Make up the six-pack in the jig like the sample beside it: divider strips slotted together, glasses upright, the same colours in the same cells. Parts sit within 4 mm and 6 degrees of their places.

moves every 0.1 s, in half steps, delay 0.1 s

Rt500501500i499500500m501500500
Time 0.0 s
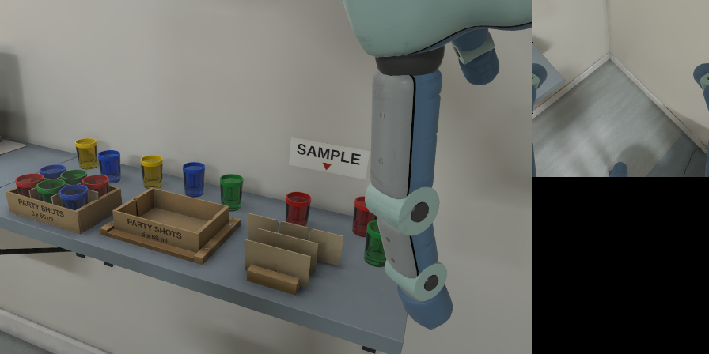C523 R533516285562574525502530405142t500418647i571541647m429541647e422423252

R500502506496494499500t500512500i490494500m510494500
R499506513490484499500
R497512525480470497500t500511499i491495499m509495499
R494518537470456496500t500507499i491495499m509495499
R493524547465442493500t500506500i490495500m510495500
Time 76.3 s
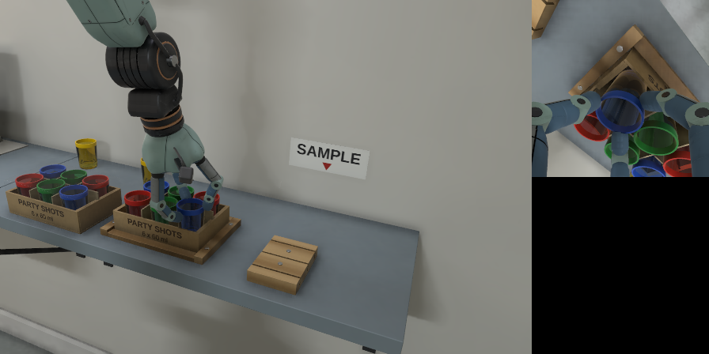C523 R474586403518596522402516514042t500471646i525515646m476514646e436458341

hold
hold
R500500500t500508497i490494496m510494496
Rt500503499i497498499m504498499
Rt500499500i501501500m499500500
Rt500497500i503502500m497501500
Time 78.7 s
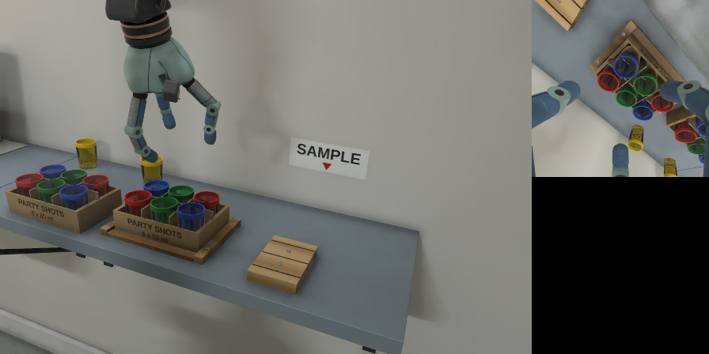C523 R471551396514595527402510515085t500450646i543525646m457525647e423447315

hold
hold
R499508510497516506500t500506500i495497500m505497500
R499516521493534510500t500512500i489494500m510494500
R500524531490546513500t500512500m510494500
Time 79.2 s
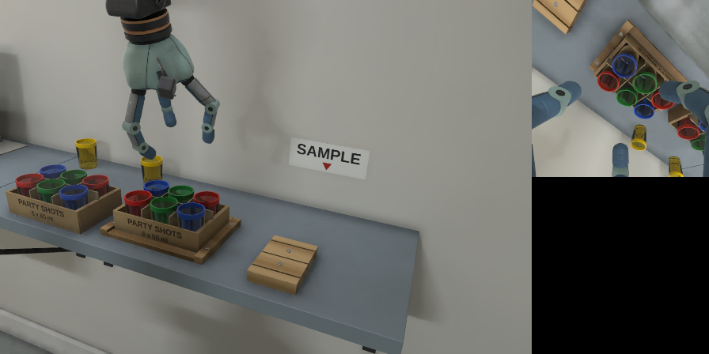C523 R471553398514596524403508523080t500452646i542524647m459524647e424447316

R501528535490554516500t500512500i490494500m510494500
R500530537489558517500t500512500i490494500m511494500
R499530535489558517500t500512500i490494500m511494500
R500528537489558517500t500512500i490494500m511494500
R501528535490558516500t500511500i489494500m511493500
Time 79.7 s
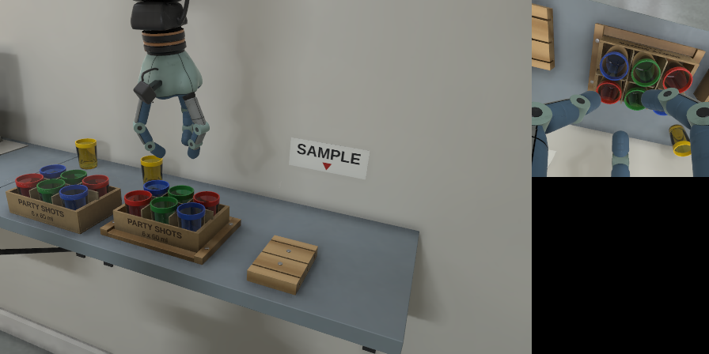C523 R470561408506600506431500572039t500474647i525514647m476514647e433455336

R500530537491558511500t500502500i497498499m504498499
R499530535491558508500t500506498i492495497m508495496
R499530535492558506500t500501499i498499499m502499499
R499532535493560501500t500506498i494497498m507496498
R500532537494560500500t500507497i491495496m509495496
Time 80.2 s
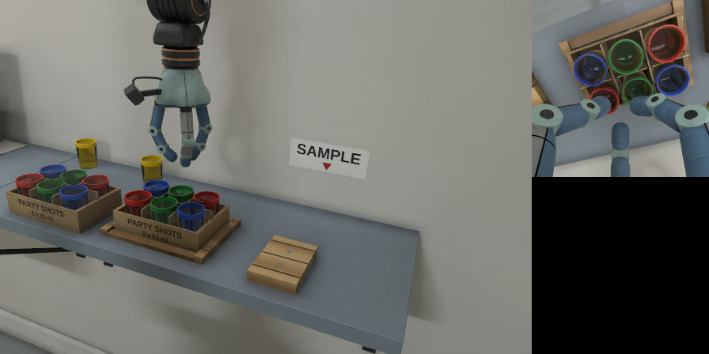C523 R470569417500600495479504598021t500481645i516509645m485509645e438465350

R500532537494560500500t500500501i500500501m499500501
R500530537494560500500t500499501i500500501m499500501
R499528535494558500500t500495502i506503503m494503503
R499524527494546500500t500501500i498499500m502499500
R499518518496532499500t500498501i502501501m498502501
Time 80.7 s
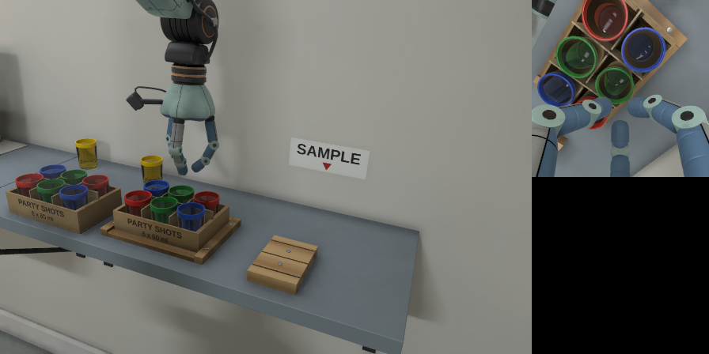C523 R470577426496599490531511595019t500482646i515509645m486508645e442475361

R500508508499518499500t500503500i496498499m504498499
R500502503t500499501i502501501m497502501
Rm498501501
hold
R500502500
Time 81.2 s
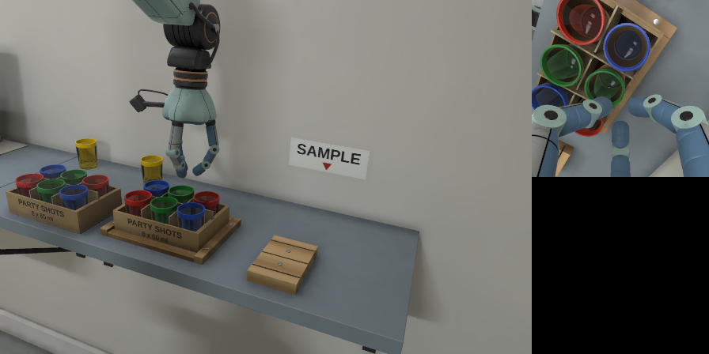C523 R470578427496599489538511592020t500482646i515509646m485509646e442476362

R501518499
R501532499
R501534499
R500532500
R499528499
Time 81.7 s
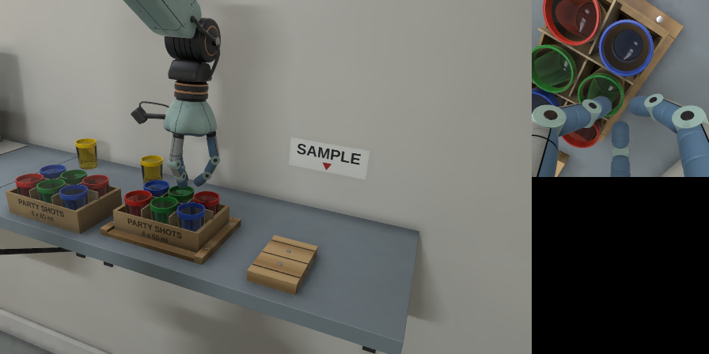C523 R470586427496599489538511592020t500482646i516509646m485509646e443479364

R500520500
R500512500
hold
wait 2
Rt500505500i496498500m504498500
hold
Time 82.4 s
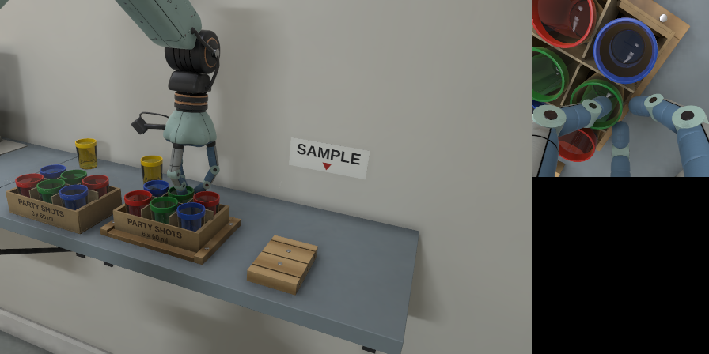C523 R470588427496599489538511592020t500482646i516509646m485509646e443480365

Rt500505500m504498500
Rt500505500i496498500m504497500
Rt500505500i496498500m504497500
Rt500505500i496498500m504497500
Rt500501500i496498500m504498500
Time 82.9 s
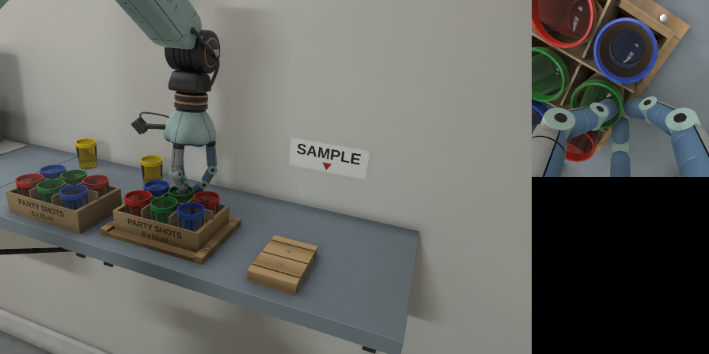C523 R470588427496599489538511592006t500489647i510506646m490505647e443480365

Rt500499500i496498500m505497500
Ri496497500m500500499
Rt500506497i496498497m504497497
Rt500513494i490494493m511494492
Rt500518491i484490488m518490488
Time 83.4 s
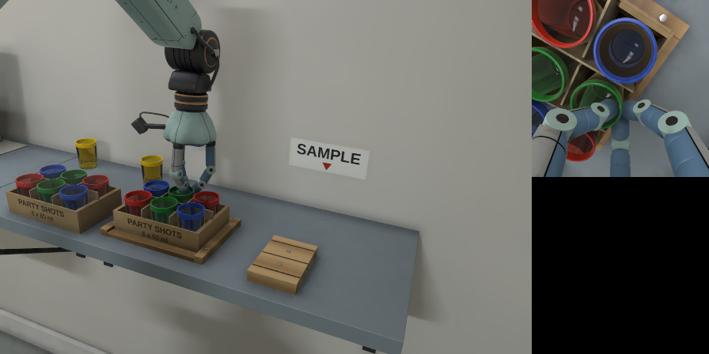C523 R470589427496599489538511592001t500490647i506504646m493504646e443480365

Ri484490488m518489487
Rm517489488
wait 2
R500492500
R500486497
R500484497
